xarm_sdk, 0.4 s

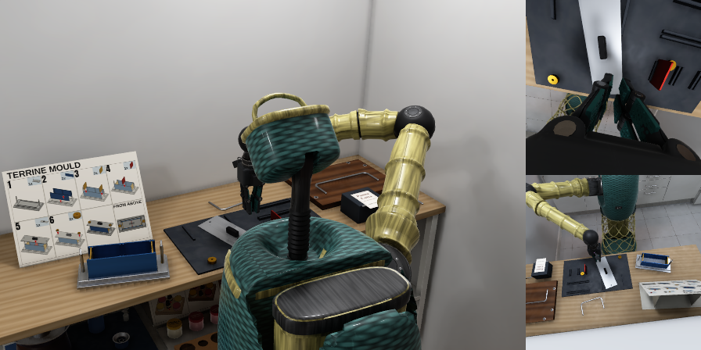R 696 -173 145, 1 1 -100, 0 -100 -1, 14. Base. Camera -885 509 1073, 82 -38 -43, -41 -91 1
arm.set_servo_cartesian([696.0, -173.4, 144.9, -179.5, -0.5, 0.1])
arm.set_gripper_position(106)
base.move(0.0, 0.0, 0.0)

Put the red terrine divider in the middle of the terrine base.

arm.set_servo_cartesian([693.3, -261.4, 136.2, -179.9, 0.0, 2.3])
base.move(0.2, 0.0, 0.0)
